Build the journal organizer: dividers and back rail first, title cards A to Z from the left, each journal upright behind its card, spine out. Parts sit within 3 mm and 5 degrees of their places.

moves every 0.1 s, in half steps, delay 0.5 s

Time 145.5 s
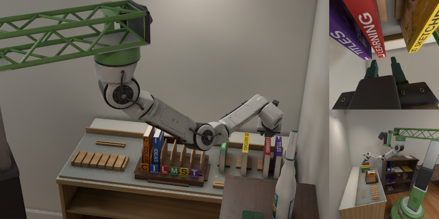C528 R614775701512578561402500519034e535718623

hold
R498500499
R498500499500500500465
hold
hold
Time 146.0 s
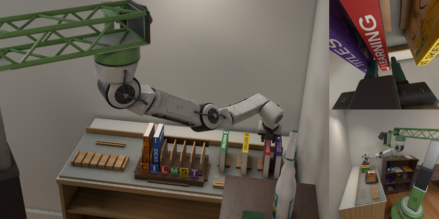C528 R615783701511585552402500520034e536713628

hold
hold
hold
hold
hold
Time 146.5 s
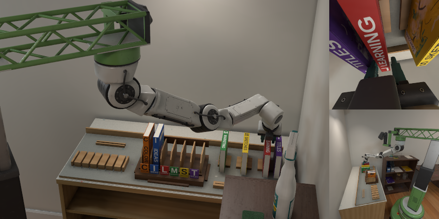C528 R614783701511585552402500520027e536713628

R500474496506500500500
R497448492513500499500
R487428484523500497500e471570438
R479418478531500493500e456578439
R475414470536500491500
R473410467538500492500
R471416466540498493500
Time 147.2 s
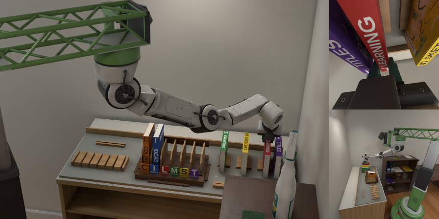C528 R614780700511583554402500520023e535718623

R470418464540498493500
R470422462541498491500
R469426461541500491500
R467430460542500492500
R465436459542498493500
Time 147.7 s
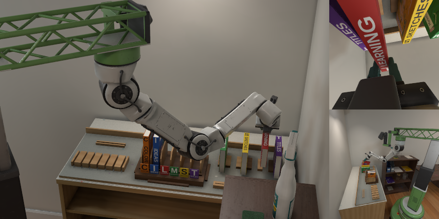C528 R608759693516564575402500520023e523736608

R453446461538498492500
R438458468535500493500
R413474481530500495500
R394488491526498495500
R383496495522498494500
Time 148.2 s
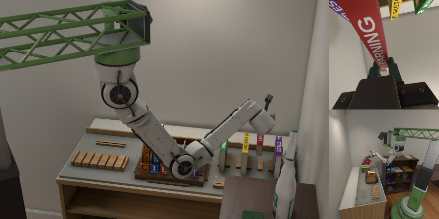C528 R600741683520531593402501520023e509746600

R380500496521500496500
R380502498521500496500
R382504499521498496500
R382504499521498496500
R382504499521498496500e380490491
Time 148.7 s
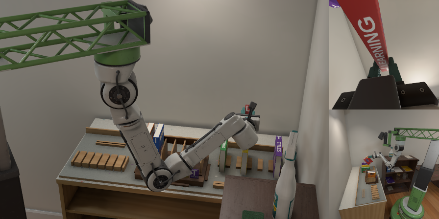C528 R583733677520506598402500520023e491753597

R382506499521498496500e379482493
R382506497521500496500
R382508497523500497500
R382510497523498497500
R384512497521498496500
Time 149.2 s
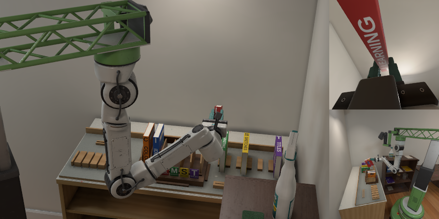C528 R549735676520486597402501520023e452756593

R390516498521498496500
R420530495521498496500
R454542490519500495500
R482530490
R495510496
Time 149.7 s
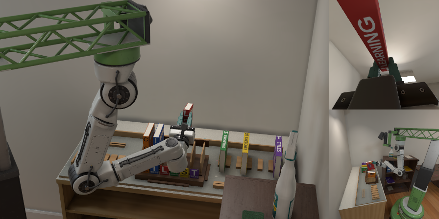C528 R518737675519467592402500520023e424747590

hold
hold
R500526500507498499500
R498554499514498497500e528518520
R500570500514500497500
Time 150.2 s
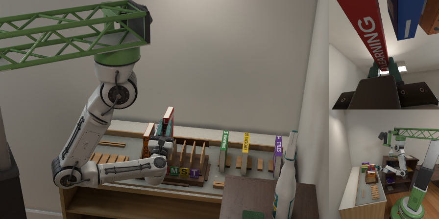C528 R503744674518454587402501521023e417743590

R501570503510500498500
R501566507503500499500
R502560510
R501544507
R501530503
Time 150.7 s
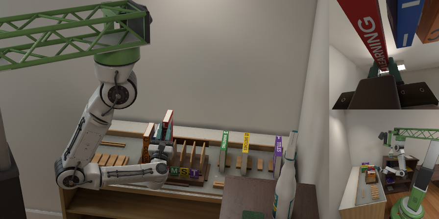C528 R503752673517449584402501520023e422746593

R500514500
hold
hold
R498502499500500500511
hold
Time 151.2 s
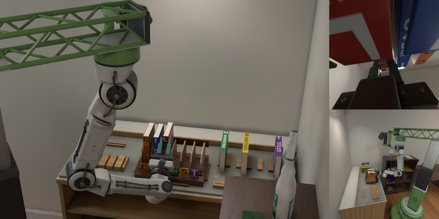C528 R503767675517448584402501520023e429750595

hold
hold
hold
hold
hold
hold
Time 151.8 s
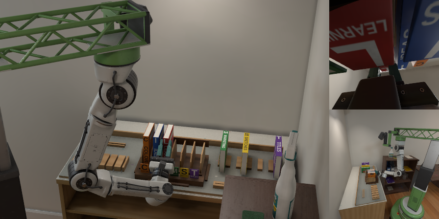C528 R503768675517448584402501520025e430750595

R495494474497500501500
R498490452493500501500
R535490452488500502500
R582492469488500502500
R611492479486500503500
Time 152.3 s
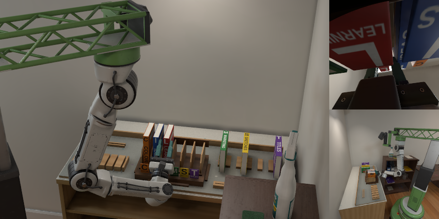C528 R503768675517448584402501520034e430750595

R614492480486500503500
R615492478486500503500
R617494479486500503500
R617494484483502504500
R610496496483502504500
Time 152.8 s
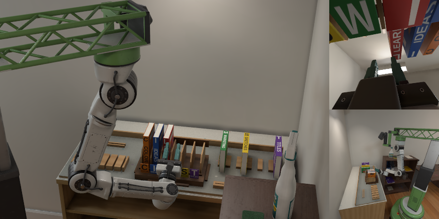C528 R517766665517456588402501520034e433751592

R584500516474500505500
R554504537465500507500
R533506555460500507500
R526508563460502507500
R523510566460502507500
